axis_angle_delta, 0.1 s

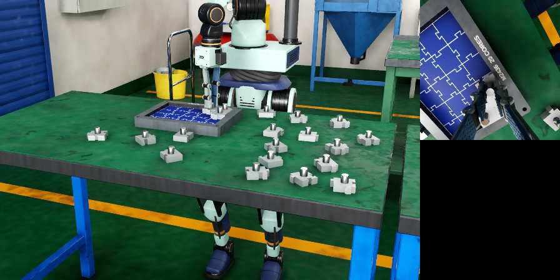R 375 -12 55, 0 -1 -100, -95 31 0, 17. Base. Camera 1852 590 480, -87 -36 -33, -38 93 0

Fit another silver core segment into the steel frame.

position: 0.0 0.0 0.0; gripper: 2.8
base: 0.0 0.0 0.0
